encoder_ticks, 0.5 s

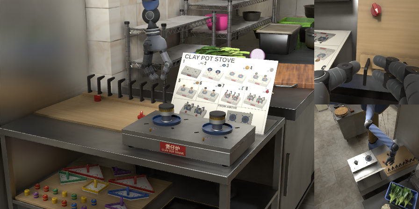R joints 78 62 -90 56 -82 -6 24, 742 -832 949, -9 -11 -99, 49 86 -14, 22, tips 0 -23 176, 15 21 178, -15 22 178. Torso joints 864. Base. Camera -1323 -910 1450, 96 4 -29, 4 -100 -2
2930,2753,1020,2685,1119,1984,2322,22,0,-23,176,15,21,178,-15,22,178,864,0,0,2048

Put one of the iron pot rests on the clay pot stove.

2935,2678,960,2527,1168,2028,2249,23,0,-24,177,15,22,178,-15,22,178,865,0,0,2048
